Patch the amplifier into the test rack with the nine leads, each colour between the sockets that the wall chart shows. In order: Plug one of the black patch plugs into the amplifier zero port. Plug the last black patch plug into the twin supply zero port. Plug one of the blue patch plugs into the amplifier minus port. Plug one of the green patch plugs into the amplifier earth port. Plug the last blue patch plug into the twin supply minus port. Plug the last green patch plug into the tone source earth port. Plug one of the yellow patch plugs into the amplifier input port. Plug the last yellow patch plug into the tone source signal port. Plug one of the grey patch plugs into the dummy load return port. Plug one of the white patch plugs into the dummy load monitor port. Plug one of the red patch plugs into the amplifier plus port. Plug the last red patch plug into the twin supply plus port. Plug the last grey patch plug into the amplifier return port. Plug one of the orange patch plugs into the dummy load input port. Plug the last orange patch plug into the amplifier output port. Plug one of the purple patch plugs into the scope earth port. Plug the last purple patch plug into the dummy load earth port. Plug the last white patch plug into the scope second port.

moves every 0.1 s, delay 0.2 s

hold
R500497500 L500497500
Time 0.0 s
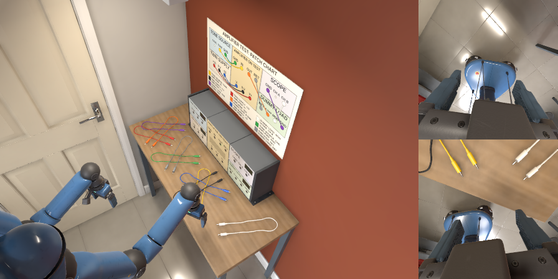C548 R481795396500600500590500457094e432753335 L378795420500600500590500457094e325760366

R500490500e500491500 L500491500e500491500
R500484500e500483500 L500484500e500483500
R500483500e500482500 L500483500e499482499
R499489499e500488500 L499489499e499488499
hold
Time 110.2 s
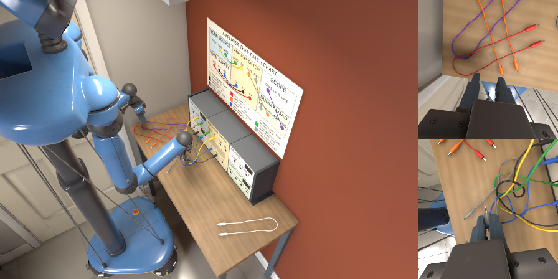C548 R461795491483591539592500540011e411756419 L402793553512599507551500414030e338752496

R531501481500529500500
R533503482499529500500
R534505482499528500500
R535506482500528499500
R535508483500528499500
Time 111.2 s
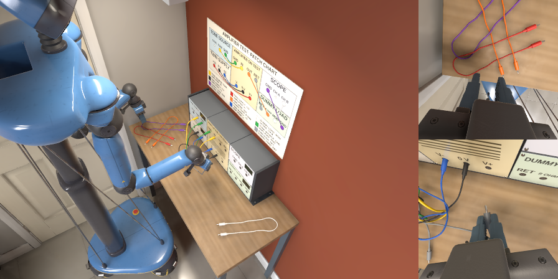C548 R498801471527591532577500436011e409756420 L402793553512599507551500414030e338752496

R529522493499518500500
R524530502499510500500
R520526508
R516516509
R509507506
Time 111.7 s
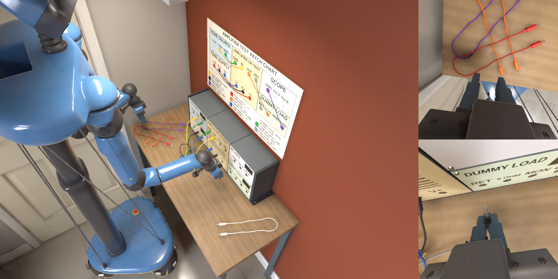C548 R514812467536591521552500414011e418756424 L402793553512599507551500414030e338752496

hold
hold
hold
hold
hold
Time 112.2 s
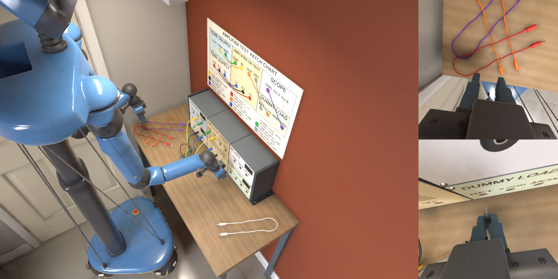C548 R518815469536591521552500414011e423755426 L402793553512599507551500414030e338752496

R504500503501500499500
R508500505
R509500506501500499500
R509500506
R509499506
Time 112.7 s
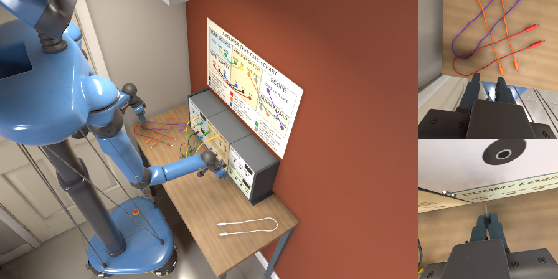C548 R520815470537590522552500414011e424755426 L402793553512599507551500414030e338752496

R510499505
R511499506
R513499507
R515500509
R517500510
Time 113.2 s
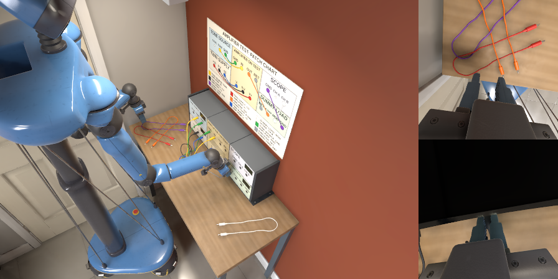C548 R524815473536591522552500414011e430754428 L401792553512599507551500414030e338752496

R517499509
R516499508
R509499503
R502499499
R500499499
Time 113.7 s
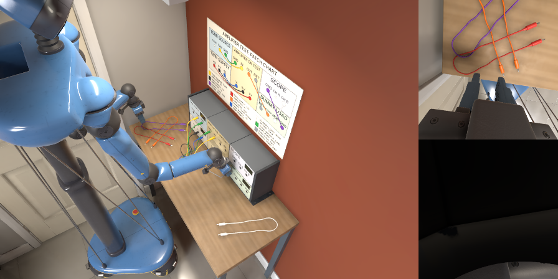C548 R525815474534592521552500414011e433753430 L401792552512599507551500414030e338752496

hold
hold
hold
R502499501500500499512
hold
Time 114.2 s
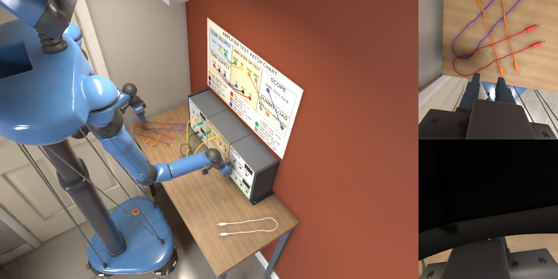C548 R525815474536590522552500414011e431754429 L402793553512599507551500414030e338752496

R501499500
hold
hold
hold
R500500500501500500503
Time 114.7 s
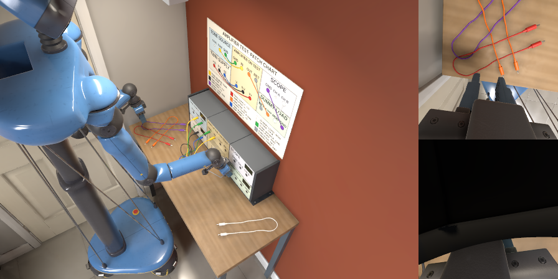C548 R525815474537590522552500414023e430754429 L402793553512599507551500414030e338752496

hold
R499498499
R496489497
R492478494499501500500
R488469488499505500500
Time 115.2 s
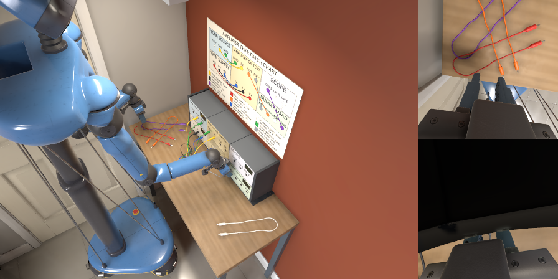C548 R525814473537590523552501414026e430754429 L402793553512599507551500414030e338752496

R486466483500512500504
R489477478500521500500
R493491475500528500500
R496499474500532500500
R496501474500533500500
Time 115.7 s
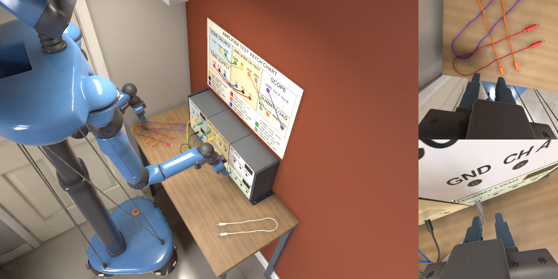C548 R519800465541590513530500405030e422755425 L402793553512599507551500414030e338752496

R496501474500532500500
R495501473500532500500
R494501473500532500500
R494501474500532500500
R495500475500532500500
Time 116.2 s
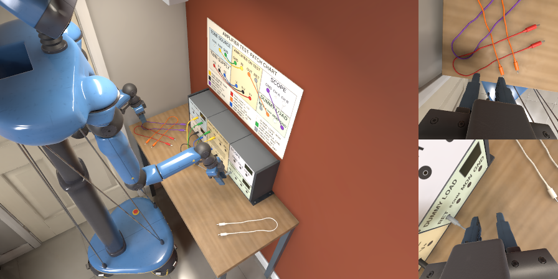C548 R516801450541590487470500405030e419755424 L402793553512599507551500414030e338752496

R495500476500533501500
R495501476500533501500
R496501477500533500500
R496501477500533500500
R496500478500533500500
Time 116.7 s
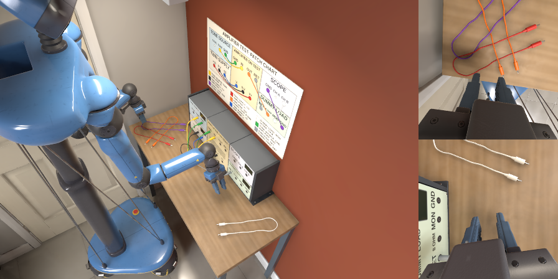C548 R513801438528590468424500435030e424755426 L402793553512599507551500414030e338752496

R497501479500532500500
R498501480500533500500
R499501481500533500500
R500501482500533500500
R500501483500533500500
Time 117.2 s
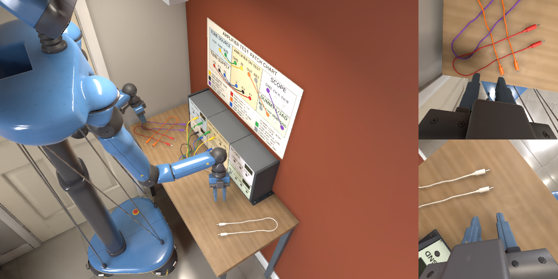C548 R511802426503591458400500493030e433753427 L402793553512599507551500414030e338752496

R501500484500533500500
R503501485501532498500
R504501485501531495500
R504501486501531493500
R505501486502532493500
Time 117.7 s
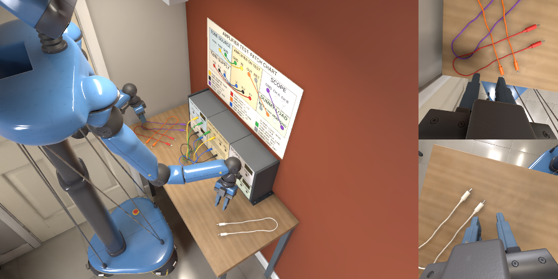C548 R512803416477591466419502558030e445750426 L402793553512599507551500414030e338752496

R505502486503533495500
R505503487503533497500
R503510488502530505500
R501518491501525511500
R500521495501515509500
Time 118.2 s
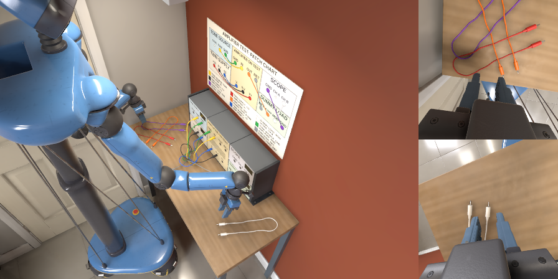C548 R514804409471594484463504593030e451747420 L402793553512599507551500414030e338752496

R500520498500506503500
R500512500
hold
hold
R499500500
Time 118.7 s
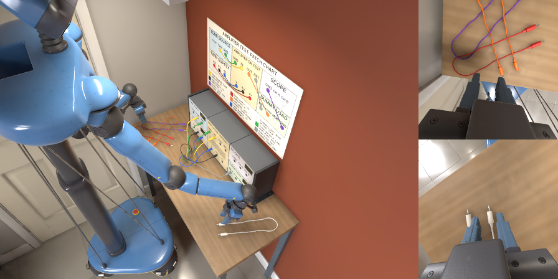C548 R515813406458590494487500599030e462741417 L402793553512599507551500414030e338752496

R500502500
R500509500
R500516500501501500500
R499521501
R499522501500501499500
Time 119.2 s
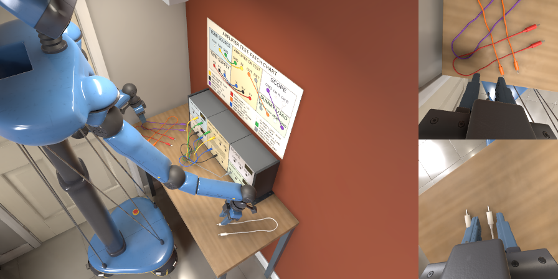C548 R514816406458590494487500599030e462741417 L402793553512599507551500414030e338752496

R499519500
R500514500
R501507500
hold
hold
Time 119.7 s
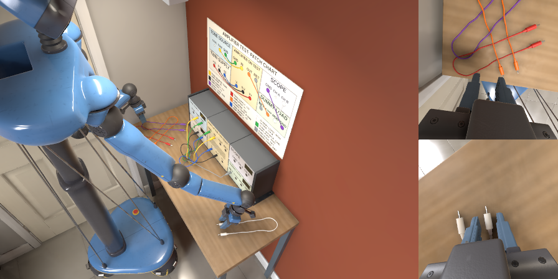C548 R514826407458591495488500599030e467738416 L402793553512599507551500414030e338752496

R500500500500500500470
hold
hold
hold
hold
hold
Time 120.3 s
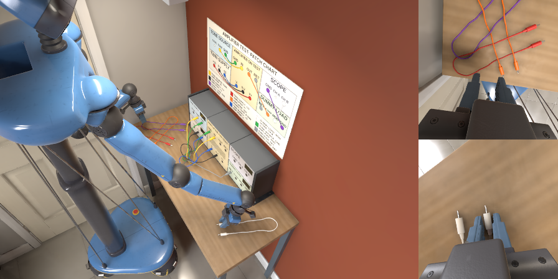C548 R514826407458591495488500599012e468737416 L402793553512599507551500414030e338752496

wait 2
R500489500500499500500
R501477499500497500500
R502474499500488500500
R505475499500477500500
R506478499500471501500
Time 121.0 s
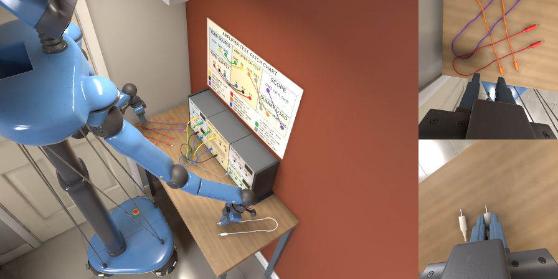C548 R515821406459591494486500599011e464739417 L402793553512599507551500414030e338752496

R506481499500468501500
R504484501500467500500
R502486503500467500500
R499488505500467500500
R497490506500467500500
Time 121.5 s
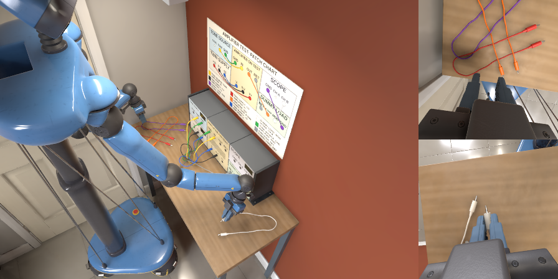C548 R518810406467591474437500578011e458744421 L402793553512599507551500414030e338752496

R496491507499466500500
R496491508499466500500
R496491509500467501500
R497491509500467501500
R498492510500467500500
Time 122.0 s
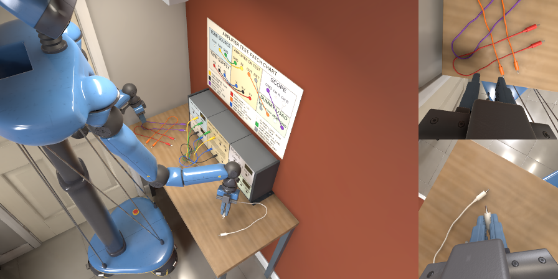C548 R516804410490591459403500525011e443751425 L402793553512599507551500414030e338752496

R499494511500467500500
R500495512500466500500
R501496514500466500500
R502497515500466500500
R503499516500467500500
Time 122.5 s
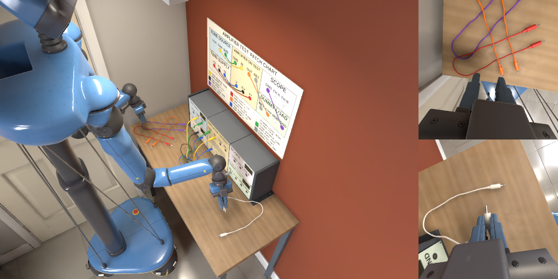C548 R516800416516591461408500462011e428754424 L402793553512599507551500414030e338752496

R504500517500467500500
R504501518500467501500
R505502519500466500500
R505504519500467500500
R506504520500467500500
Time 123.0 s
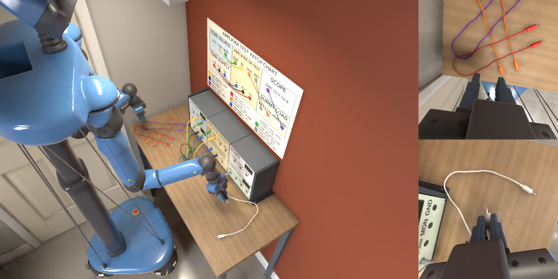C548 R517799424535591476443500418011e419756422 L402793553512599507551500414030e338752496

R506505520500467500500
R506505520500467500500
R506505521500467500500
R505506521500468500500
R506510520500470500500
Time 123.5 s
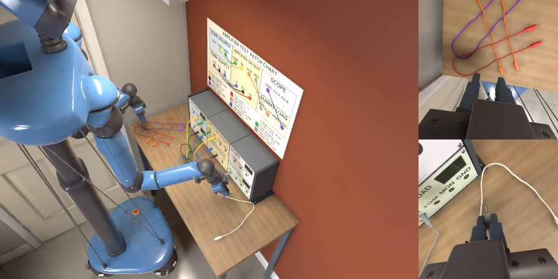C548 R520802435542591501503499400011e417756422 L402793553512599507551500414030e338752496

R510520517500479500500
R515528514500489500500
R516525512
R515515510
R509506506500500500500
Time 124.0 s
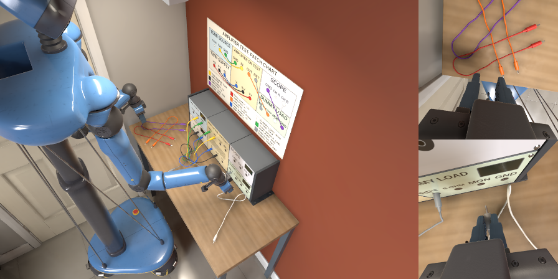C548 R526811446536591521551499414011e425755423 L402793553512599507551500414030e338752496

hold
hold
R499500499
hold
R503500502500500501500
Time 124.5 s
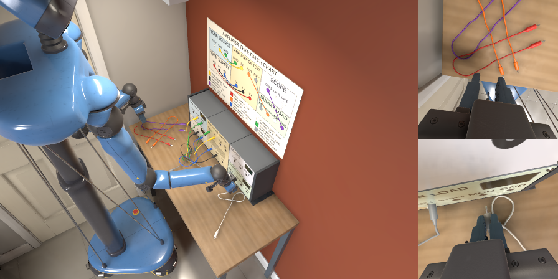C548 R530815449536591521552499415011e430754424 L402793553512599507551500414030e338752496

R506499505
R508499506500500501500
R509499506
R508500505
R507499504
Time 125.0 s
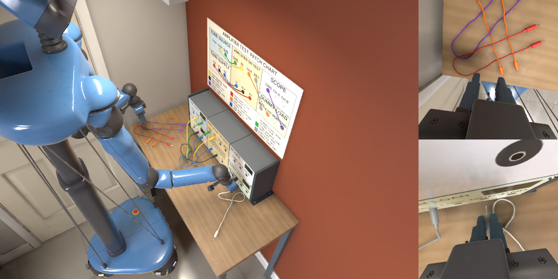C548 R532815450535591521552500415011e433753425 L402793553512599507551500414030e338752496

R504499503
R502499501
hold
hold
R506499503
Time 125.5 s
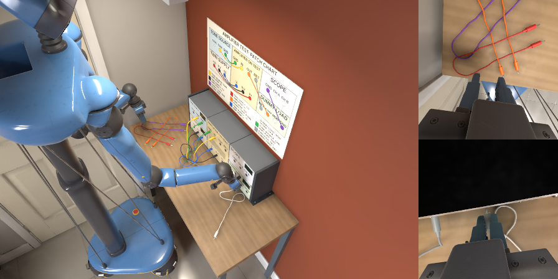C548 R535815452535591521552500415011e437752425 L402793553512599507551500414030e338752496

R512499507
R515499509
R516500509
R515499508
R514499507
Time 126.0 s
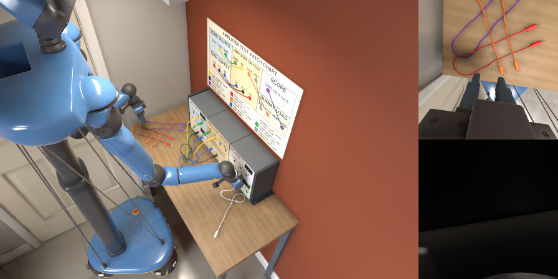C548 R537815453533592521552501415011e440751426 L401792553512599507551500414030e338752496

R507499503
R500499499
R499499498
R499499499
hold
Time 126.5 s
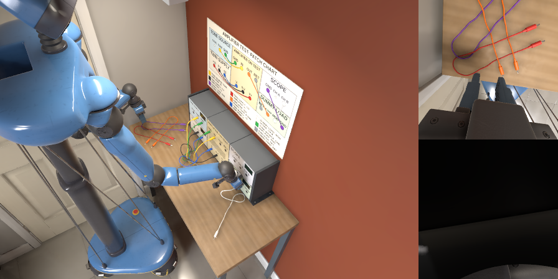C548 R537815453534592521552500415011e439752426 L402793553512599507551500414030e338752496

hold
R500499500500500500512
hold
hold
hold
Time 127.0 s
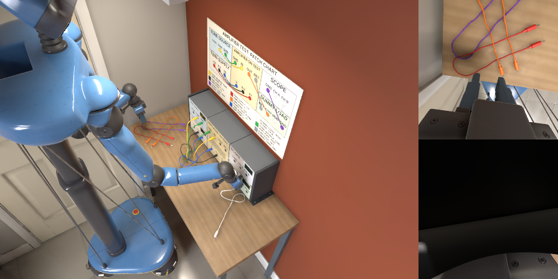C548 R537815453535591521552500415011e439752426 L402793553512599507551500414030e338752496

hold
hold
R499501500500500500503
hold
R499499500
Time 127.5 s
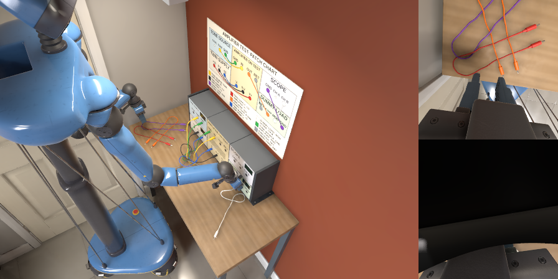C548 R537815453535591521552500415026e439752426 L402793553512599507551500414030e338752496

R497490498
R492480495
R484471493
R476466491499500501500
R464472491498500503500
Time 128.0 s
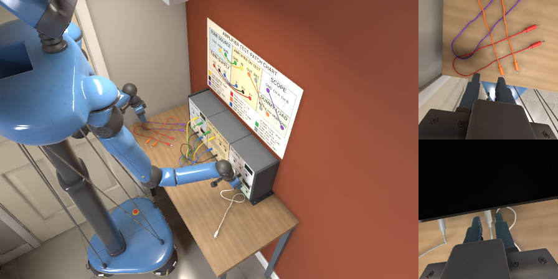C548 R535809452535591521552500415026e436753425 L402793553512599507551500414030e338752496

R453482492497500505500
R448489493497500506500
R447493493497500506500
R446495493496500507500
R446494493496500507500
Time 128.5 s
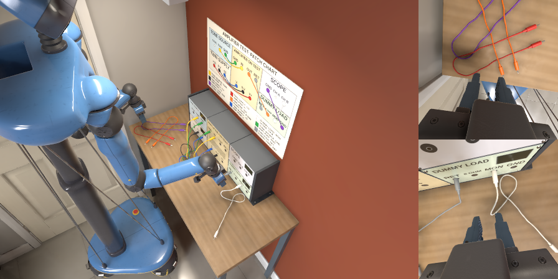C548 R514798448529594518552500414026e420755423 L402793553512599507551500414030e338752496

R446494493496500506500
R447495493496500506500
R450495493497500506500
R455495494497500506500
R466496496497500505500
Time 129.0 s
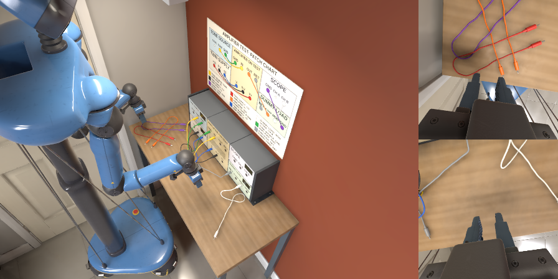C548 R482794444518598511552500414026e399755417 L402793553512599507551500414030e338752496

R477498497
R489499499
R497500500500500501500
R500500500
hold
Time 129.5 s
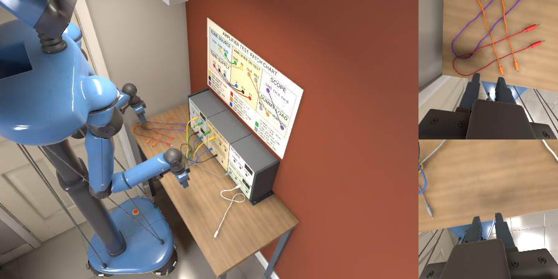C548 R469792442513599508552500414026e387752413 L402793553512599507551500414030e338752496

hold
B500495500
B500485500
B500474500
B499466500
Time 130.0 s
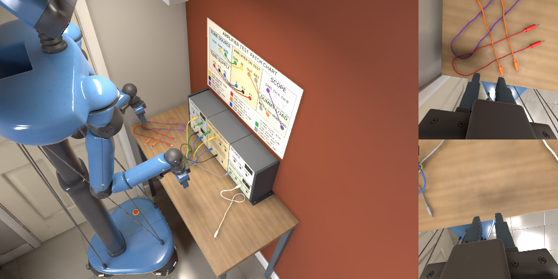C548 R469792442512599507552500414026e388752412 L402793552512599507551500414030e338752495

B499458500
B499453500
B499451500
B499451499
B500453499
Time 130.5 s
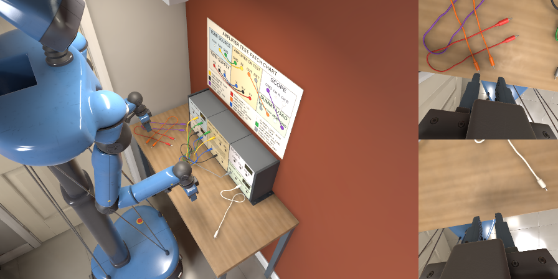C548 R480793422512599508552500414026e398752395 L413792533512599507551500414030e348752478

B500458500
B499464500
B499471500
B500480500
B500491500
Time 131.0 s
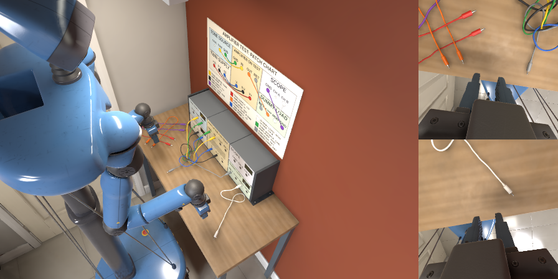C548 R493793401512599508551501414026e410752374 L426792512511599507551500414030e361752457

hold
hold
hold
hold
hold
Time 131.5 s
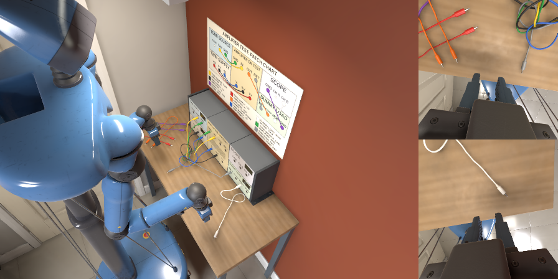C548 R494792399512599507551500414026e413752369 L427793510512599507551500414030e363752453

L503501502501505498500 B500500500
L504504510502511496500
L506506517503516494500
L507508522503521492500
L508509523503524491500
